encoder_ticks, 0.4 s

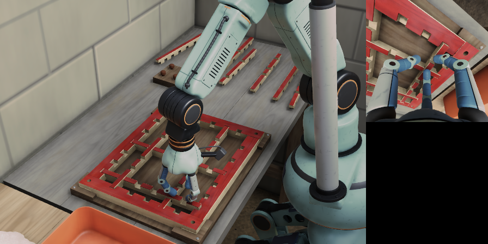R joints -63 20 111 -15 47 -18, 188 390 57, -1 -4 -100, -1 100 -4, 32, tips 0 -24 147, 21 12 146, -21 12 147. Torso joints 166. Base. Camera -245 1161 889, 40 -71 -58, -87 -49 0
1333,2278,3312,1882,2581,1845,32,0,-24,147,21,12,146,-21,12,147,166,0,0,2048

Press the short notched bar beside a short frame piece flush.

1335,2292,3316,1878,2563,1849,32,0,-24,146,21,12,146,-20,11,147,166,0,0,2048
